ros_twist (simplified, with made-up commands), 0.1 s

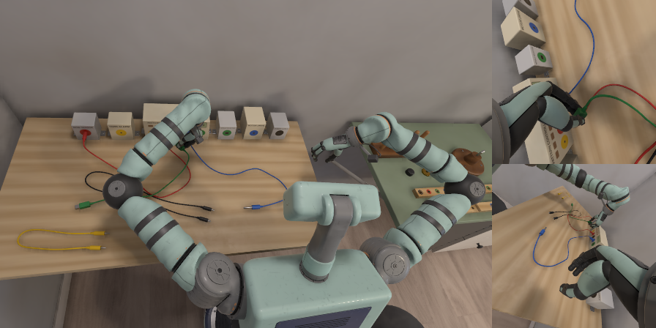R 491 -160 963, 0 0 -100, 24 97 1, 26, tips 13 20 104, 18 59 105, 4 59 105. L 590 289 907, -14 59 -79, -52 64 57, 7, tips 10 -28 104, 17 -47 105, 4 -48 106. Base. Camera 29 303 1653, 53 -24 -81, -15 -97 19

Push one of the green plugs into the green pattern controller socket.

right_twist: {linear: {x: 0.000, y: 0.000, z: 0.000}, angular: {x: 0.00, y: 0.00, z: 0.00}}
right_gripper: {position: 0.026}
right_thumb: {thumb_x: 0.000, thumb_y: 0.000, thumb_z: 0.000}
right_index: {index_x: 0.000, index_y: 0.000, index_z: 0.000}
right_middle: {middle_x: 0.000, middle_y: 0.000, middle_z: 0.000}
left_twist: {linear: {x: 0.013, y: -0.053, z: -0.015}, angular: {x: 0.39, y: 0.29, z: -0.40}}
left_gripper: {position: 0.000}
left_thumb: {thumb_x: 0.000, thumb_y: 0.000, thumb_z: 0.000}
left_index: {index_x: 0.000, index_y: 0.000, index_z: 0.000}
left_middle: {middle_x: 0.000, middle_y: 0.000, middle_z: 0.000}
cmd_vel: {linear: {x: 0.000, y: 0.000}, angular: {z: 0.00}}
